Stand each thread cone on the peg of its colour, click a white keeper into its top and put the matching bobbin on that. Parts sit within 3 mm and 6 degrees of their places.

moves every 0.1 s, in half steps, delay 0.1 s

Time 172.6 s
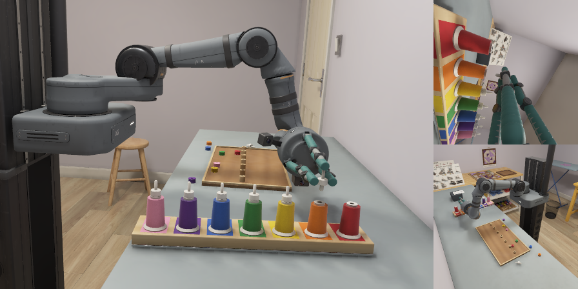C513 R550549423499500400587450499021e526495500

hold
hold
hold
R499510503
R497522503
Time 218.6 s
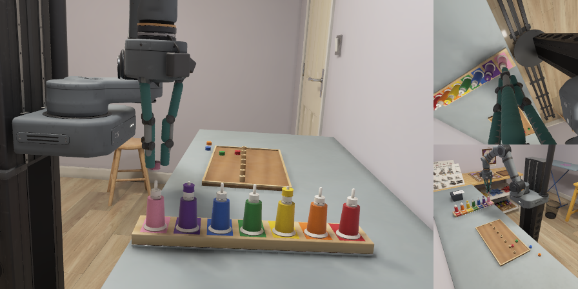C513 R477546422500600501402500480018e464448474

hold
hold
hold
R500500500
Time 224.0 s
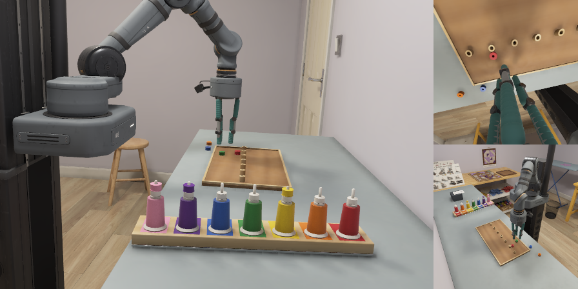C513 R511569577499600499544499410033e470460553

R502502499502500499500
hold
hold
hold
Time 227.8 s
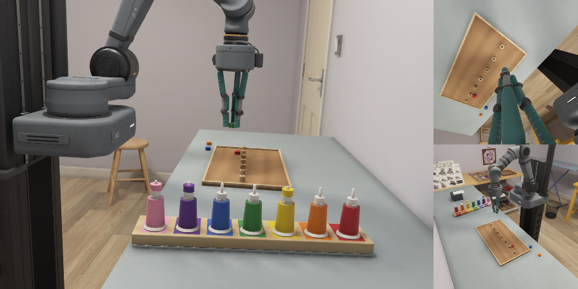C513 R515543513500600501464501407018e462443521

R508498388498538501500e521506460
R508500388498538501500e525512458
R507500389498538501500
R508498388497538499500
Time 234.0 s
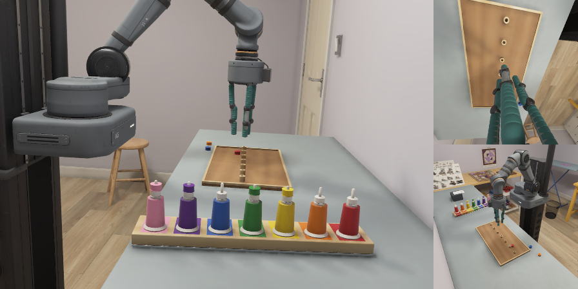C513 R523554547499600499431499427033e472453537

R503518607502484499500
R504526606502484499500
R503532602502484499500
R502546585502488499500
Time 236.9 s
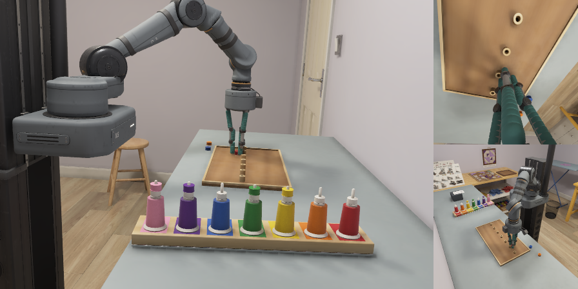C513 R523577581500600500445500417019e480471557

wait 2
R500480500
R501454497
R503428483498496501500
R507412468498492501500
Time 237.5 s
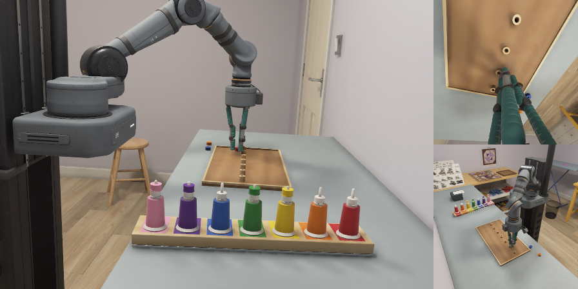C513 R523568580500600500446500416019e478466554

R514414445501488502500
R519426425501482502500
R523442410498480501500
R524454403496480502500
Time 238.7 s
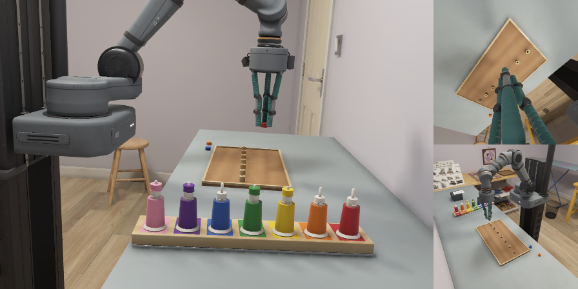C513 R539543520499600500485500401019e483450521

R529498394500480500500
R528498393499480498500
R528498393497478499500
R527498395498478501500
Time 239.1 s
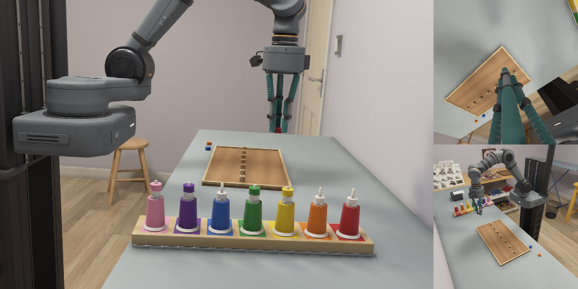C513 R545543497500600500500500400019e490451509

R527500395498480501500e535518442
R528500393500480500500
R528498393499480498500
R528498393499480498500
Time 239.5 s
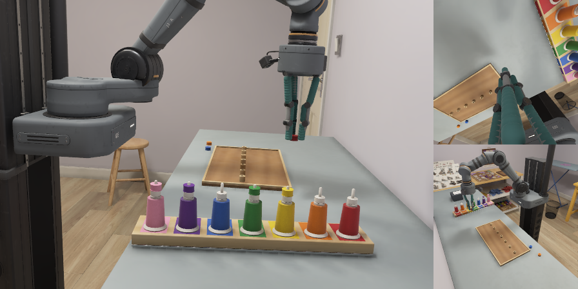C513 R551542474499600500516500401019e497455495

R529500394500480500500
R529498394500480500500
R528498393499480498500
R526498394499480498500
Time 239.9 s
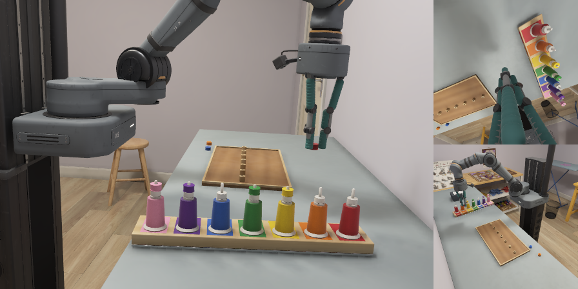C513 R557542451499600500531501405019e505460478

R526500394499480498500
R530504396499482498500
R527514404499486498500
R522522418499492498500
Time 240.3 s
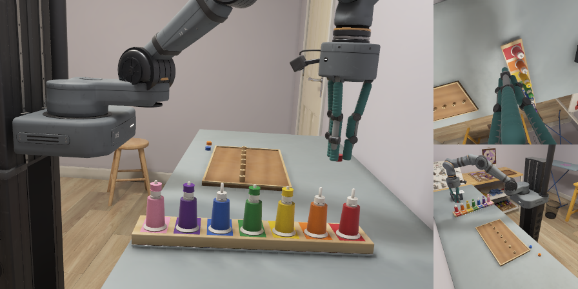C513 R562543431499600500542500409019e512468460

R513526448
R506524480
R504514498
hold
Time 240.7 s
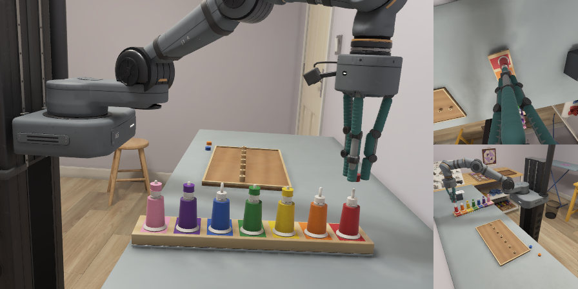C513 R564548422500600500544500410019e514473454

R500502500500500500500
hold
hold
hold
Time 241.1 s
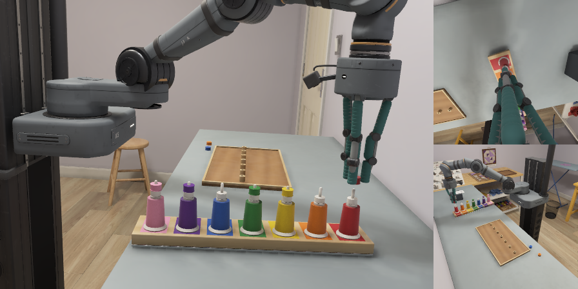C513 R564548422500600500544500410019e514473454

hold
R499508498e503510503
R499516498
R500522500
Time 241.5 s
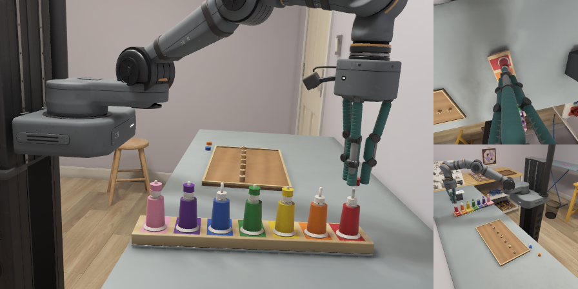C513 R564550422500600500544500410019e515474454

R500524500
R500522500
R500518500
R500510500
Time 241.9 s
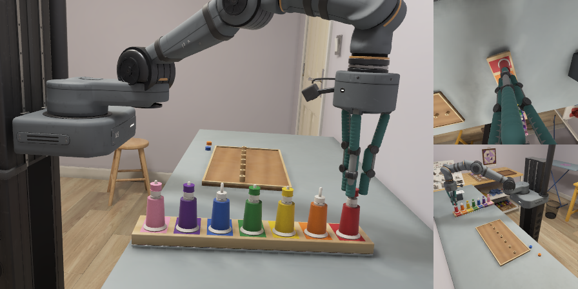C513 R564555422500600500544500410019e515476455

R500504500
hold
hold
R500500500500500500511
hold
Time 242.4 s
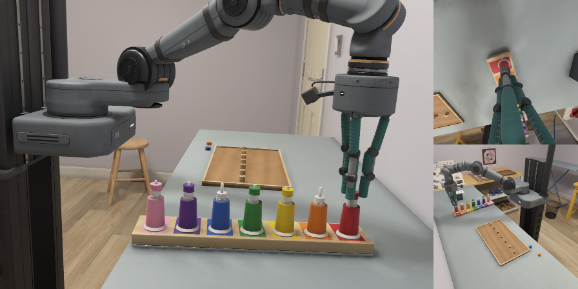C513 R564555422500600500544500410019e515476455

hold
hold
hold
hold
R500490504
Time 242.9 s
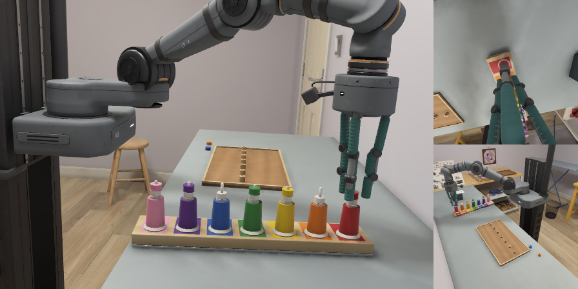C513 R564555422500600500544500410030e515476455

R496468511
R487460534500496500503
R473472570500494500500
R464488600501490502500
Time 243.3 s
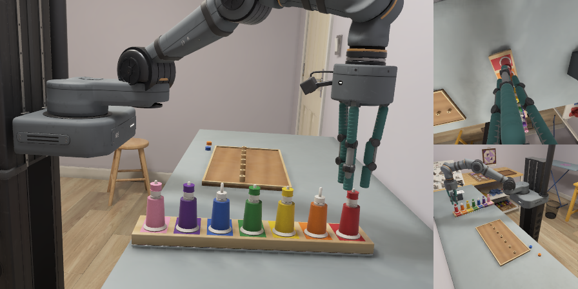C513 R561549429500600500546500411030e511468462

R461496608499486503500
R461504606499482503500
R460506604501480502500
R461506606501480502500
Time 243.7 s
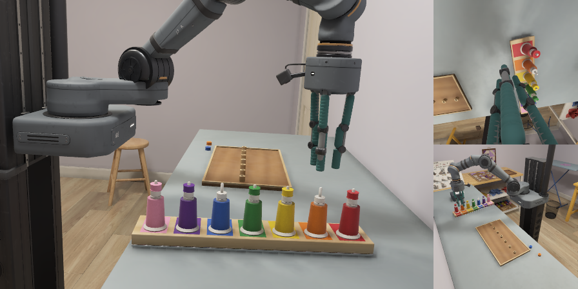C513 R554549450500600500555500417033e503458480

R461506606501482502500e462478577
R461508606501482502500
R462506603501480502500
R462506603501480502500
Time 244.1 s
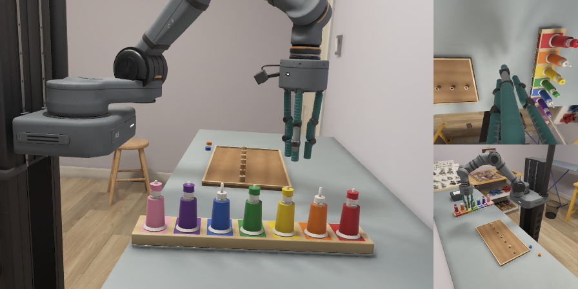C513 R545550473500600500567500425033e494453496

R462506603501482502500
R461506606501482502500
R461506606501480502500
R462506605500480500500
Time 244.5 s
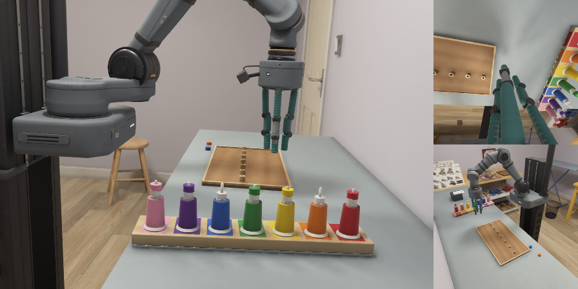C513 R536552498500600500578500437033e485449510

R462506605500482500500
R461508606501482502500
R461508606501480502500
R462506605503480501500
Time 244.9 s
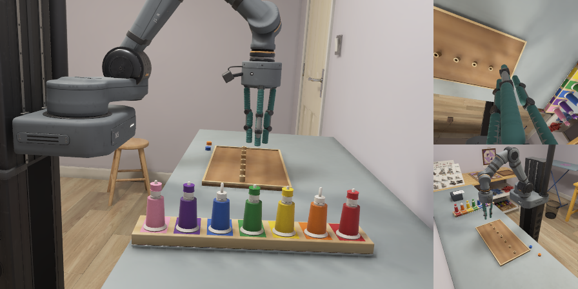C513 R528553521500600499586500449033e478447522

R462506603503482501500
R462506603500482500500e467504553
R461506606500480500500e468508554
R461506606502480499500
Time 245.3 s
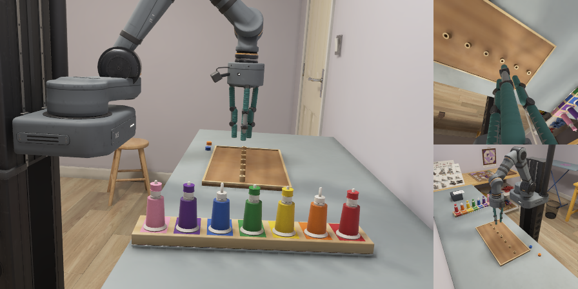C513 R520554540500600499592500460033e471448533

R462506605502482499500
R462506605503482501500
R461506606501480502500
R462508605502480499500
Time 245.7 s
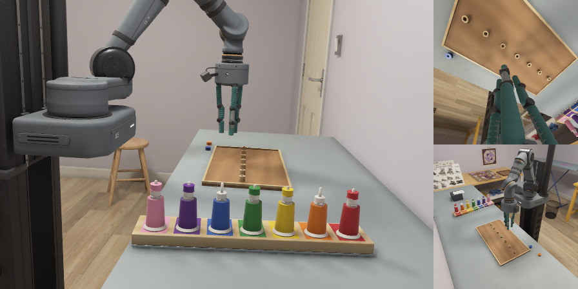C513 R512556563499600500596500473033e467450544

R462512603502482499500
R462518603503482501500
R463526603503482501500
R465536593502486499500
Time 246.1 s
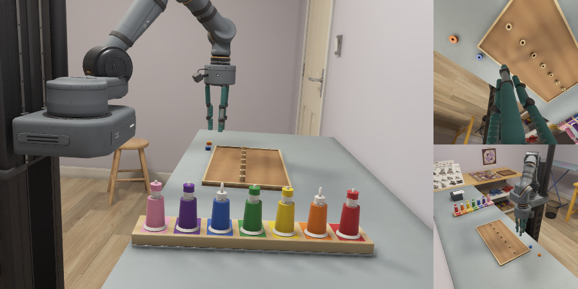C513 R504559586499600499599501487033e465455556

R471550577502490499500
R482552552502494499500
R494542525
R501526506
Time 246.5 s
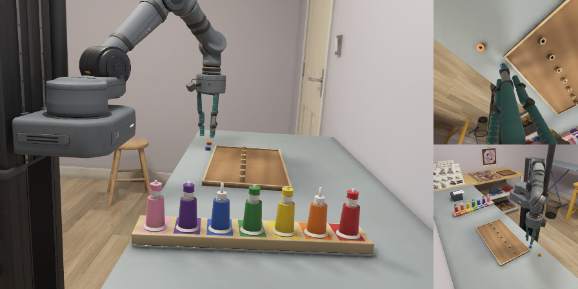C513 R498570600500600499600500494033e465462566

hold
R499502498
R500500500e496502500
Re494504501
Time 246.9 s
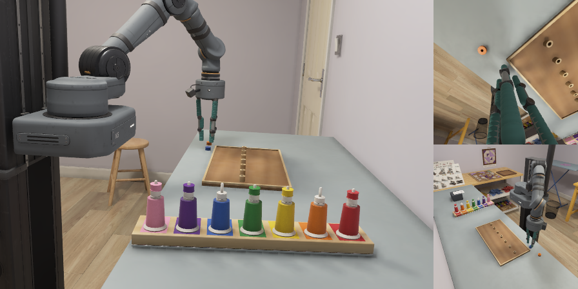C513 R498571600500600500600500494033e465462566

hold
hold
hold
R502520499
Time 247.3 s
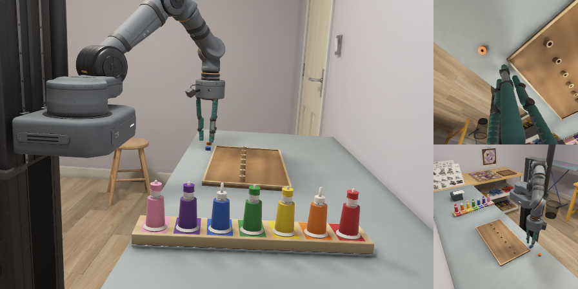C513 R498571600500600500600500494033e464463566

R502536499
R502538499
R500528500
R499516498
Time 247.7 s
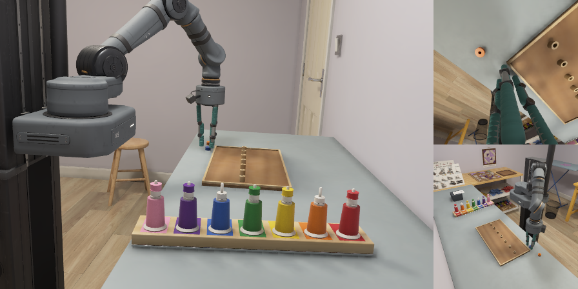C513 R498578600500600500600500493033e466466568

R500504500
hold
R500500500500500500482
R500500500
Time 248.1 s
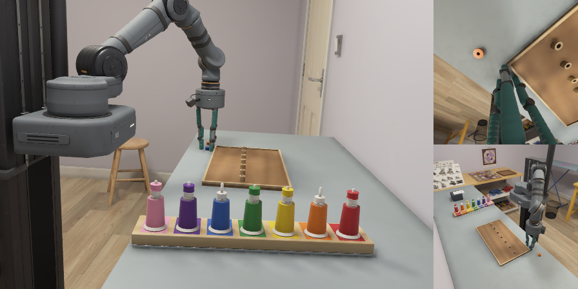C513 R498579600500600500600500494032e467467568

hold
hold
hold
hold
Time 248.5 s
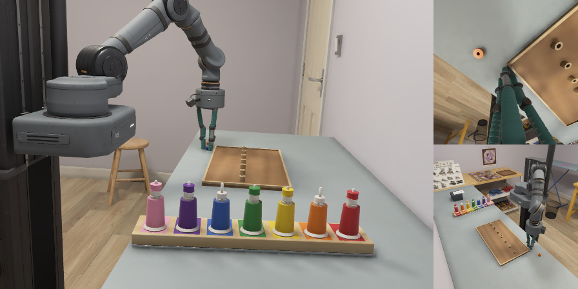C513 R498579600500600500600500494019e467467568

R500500500500500500494
hold
hold
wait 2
R500478500
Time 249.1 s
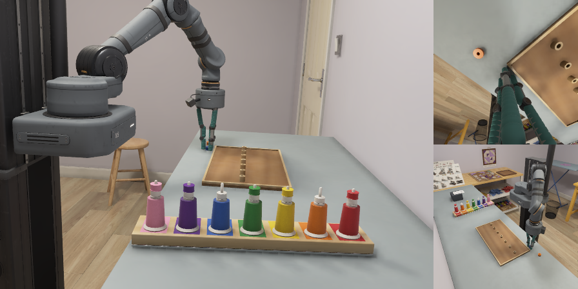C513 R498579600500600500600500494019e467467568

R501454497
R501426482500506500500
R499412465501514502500
R502412442501524502500
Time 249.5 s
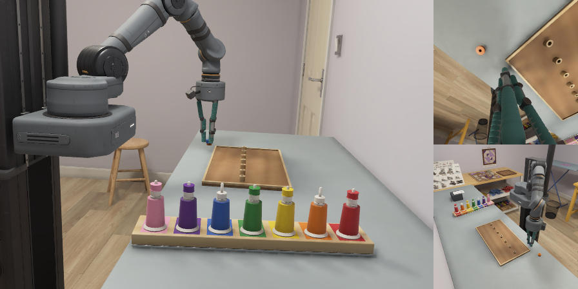C513 R499567598500600501600500491019e463458562

R504424423498532501500
R506438407498536501500
R504452399496538502500
R504464393497540503500
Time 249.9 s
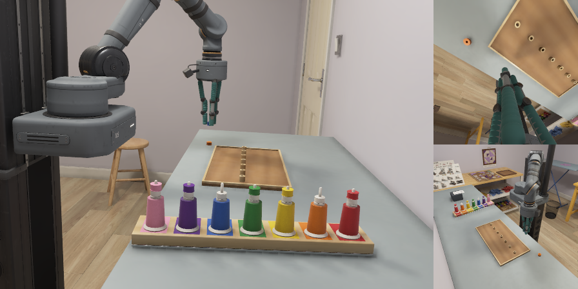C513 R499551578500600501593500464019e457447547

R507472389499540503500e477478445
R506478387498540501500
R503482386496538502500
R506488387496538502500
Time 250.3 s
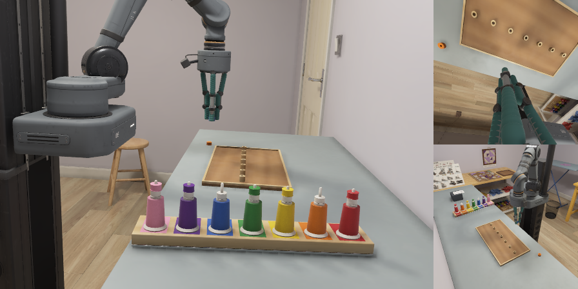C513 R500546558500600502581501442019e452443535

R508494387496540502500
R505496386496540502500
R504496384498540501500
R506498383498540501500
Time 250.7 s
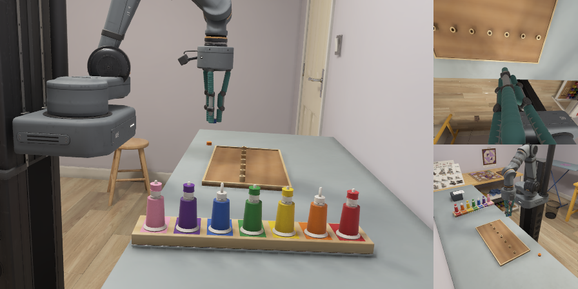C513 R501544534500600501562501421019e450440527

R507500385498538501500
R505500386498538501500
R504500384496540502500
R505498386496540502500
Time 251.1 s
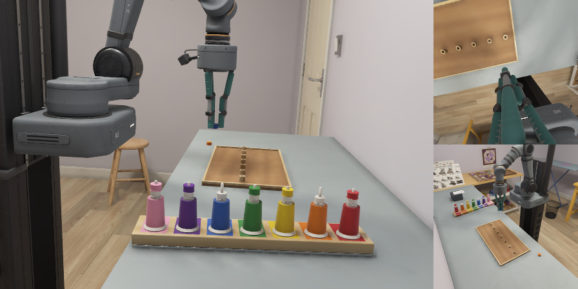C513 R502544510500600501537501407019e453440519

R507498385498538501500
R505500386498538501500
R505500386498540501500
R504498388497540499500
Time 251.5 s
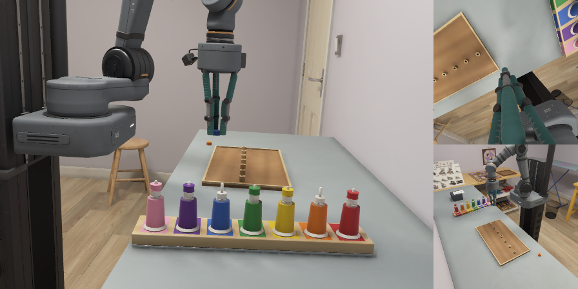C513 R504543482499600501504501400019e461440510

R505498390497538499500
R504498388498538501500
R506498387498538501500e535518438
R506500387497538499500
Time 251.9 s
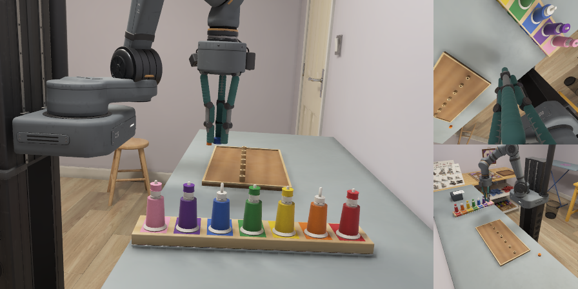C513 R505543461499600501479501402019e469442496

R505500390497538499500
R506500387497536499500
R507504389499532498500
R504512399499524498500
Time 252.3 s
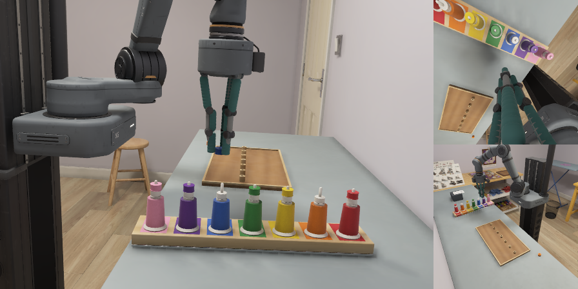C513 R506543437499600501453500412019e476447479

R503520415497514499500
R502526446497506499500
R503526479
R501516497
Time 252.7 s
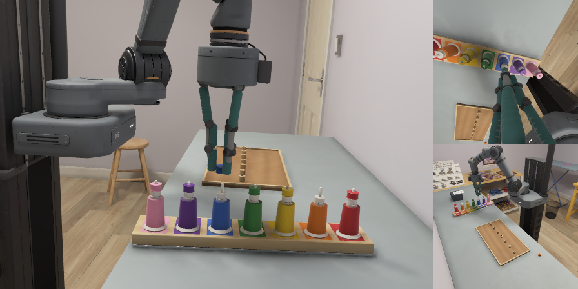C513 R506548421499600501445500417019e479451468

hold
R501500502500500500500
hold
hold
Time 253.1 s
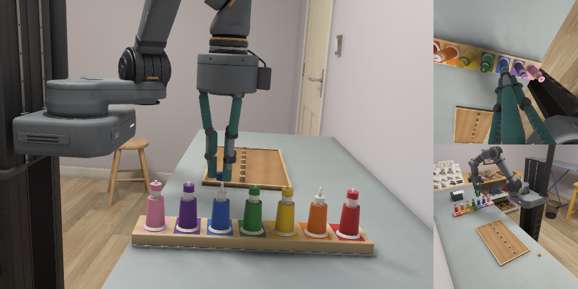C513 R507549422500600500445500417019e480451469

hold
hold
R501508502
R502516504
R501522502
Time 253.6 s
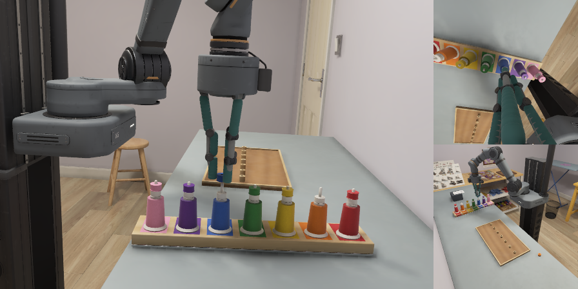C513 R507551422500600500445500416019e480452468

R500522500
R500522500
R500518500
R500510500
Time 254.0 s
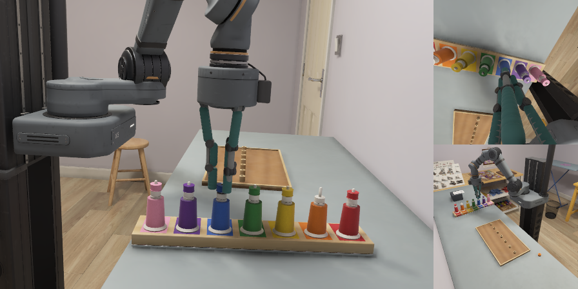C513 R507555422500600500445500417019e481453467

R500504500
hold
hold
R500504500500500500511
hold
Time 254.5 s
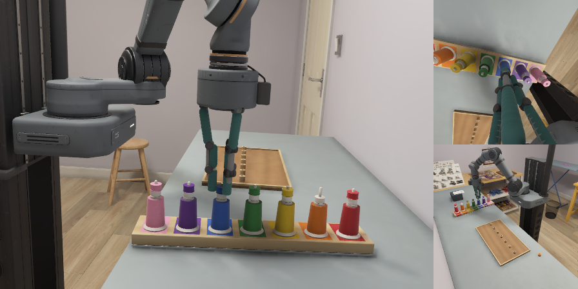C513 R507555422500600500445500417022e481453467

hold
hold
hold
hold
R501488502
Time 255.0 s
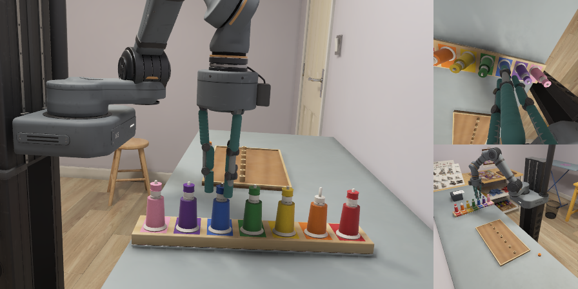C513 R507556422500600500445500417030e481453467

R501466506
R498454529500498500503
R498458567500494500500
R497472598500488500500
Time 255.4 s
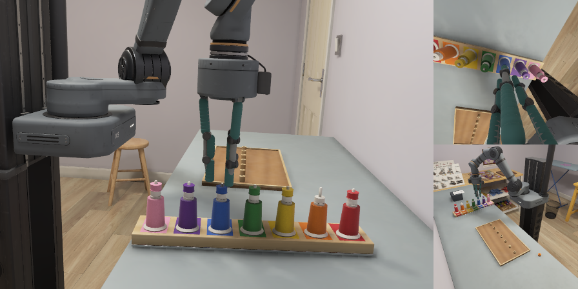C513 R507549426500600500446500416031e478449475

R496486612501482502500
R494498613501480502500
R495506610501478502500
R495508610503478501500
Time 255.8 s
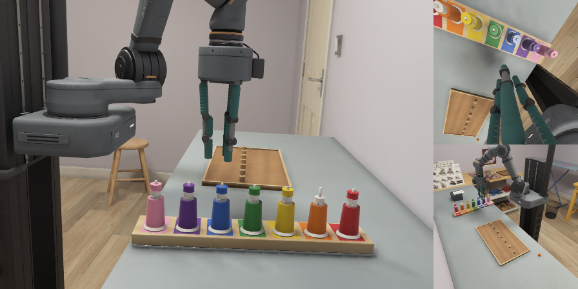C513 R506546450500600499457499410033e471444493

R496508612503478501500
R496508612502478499500
R496508612502478499500
R496508612501478502500
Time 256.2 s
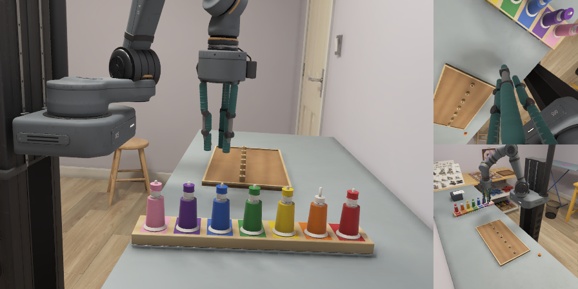C513 R505548477500600500475500403033e464441506

R495508610501478502500
R495508610502478499500
R496508612502478499500
R496508612503478501500
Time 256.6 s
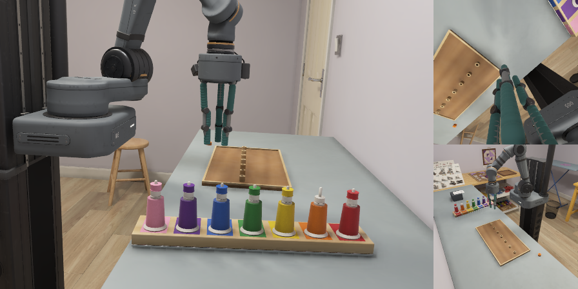C513 R504550498500600499489499401033e458441517

R496508612503478501500e482506541
R496508612502478499500
R494508613502478499500
R498508611502478499500
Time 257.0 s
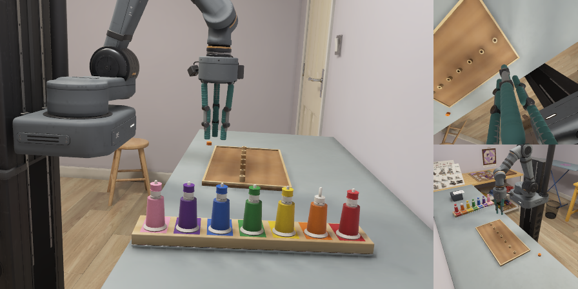C513 R502551525500600499508499400033e456442526

R498508611502478499500
R496506612502476499500
R496506612504476500500
R498508611504478500500
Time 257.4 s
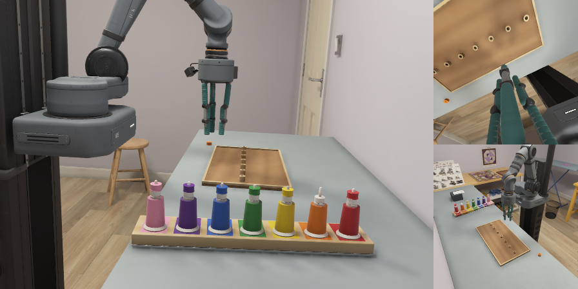C513 R502553549500600499525499403033e456444535

R498508611502478499500
R496508612502478499500
R496508612502478499500
R498508611502478499500e509530558
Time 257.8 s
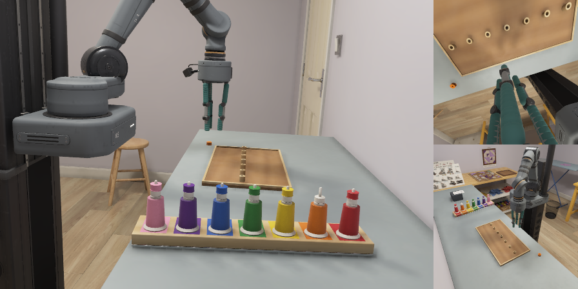C513 R501555570500600499539499408033e459449547

R498508611504478498500e510534559
R498508611504478500500e511536559
R498512611503478501500
R499520608502478499500
